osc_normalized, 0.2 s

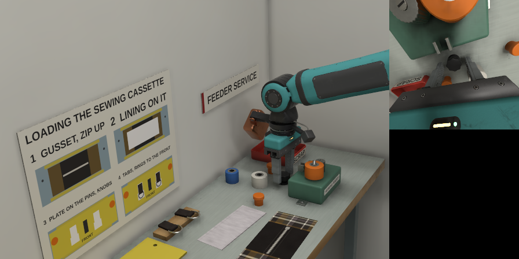R 671 59 26, 0 0 -100, -10 100 0, 52. Camera -63 1067 661, 67 -64 -37, -71 -70 -7

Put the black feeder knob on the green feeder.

[0.001, -0.002, -0.003, 0.000, 0.000, 0.000, 0.06]
